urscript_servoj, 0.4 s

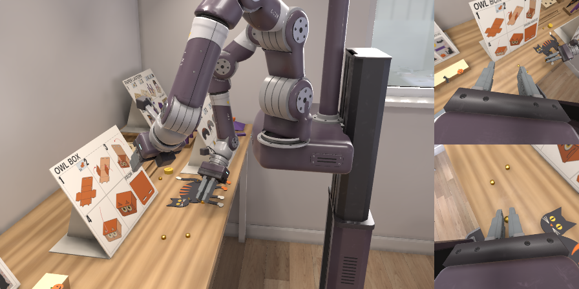R joints -2 36 84 70 121 51 -12, 319 -31 863, 26 68 -69, 93 -36 0, 14. L joints 53 10 37 107 -117 -56 -148, 370 328 1133, 53 -52 -67, -69 -72 1, 50. Torso joints 849. Base. Camera 52 1136 1478, 17 -93 -33, -98 -18 0
servoj([-0.0295, 0.6346, 1.4700, 1.2142, 2.1096, 0.8964, -0.2146]) # right
rq_move(217) # right
servoj([0.9256, 0.1679, 0.6526, 1.8670, -2.0401, -0.9744, -2.5814]) # left
rq_move(120) # left
set_torso([0.849])
set_base([0.000, 0.000, 0.0000])

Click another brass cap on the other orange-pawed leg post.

servoj([0.2361, 0.5678, 1.5372, 1.2679, 2.1952, 0.9340, -0.2699]) # right
rq_move(255) # right
servoj([0.9253, 0.1667, 0.6529, 1.8680, -2.0393, -0.9729, -2.5817]) # left
